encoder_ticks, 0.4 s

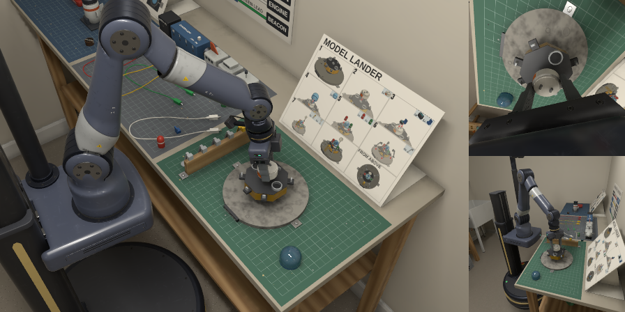R joints 22 27 98 -5 46 -157, 458 -179 109, 13 -12 -98, 67 74 0, 53. Torso joints 475. Base. Camera -36 -890 1096, 33 59 -74, 87 -49 -1
2304,2361,3158,1992,2568,258,53,475,0,0,2048

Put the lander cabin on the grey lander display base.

2297,2370,3169,1983,2544,286,43,475,0,0,2048
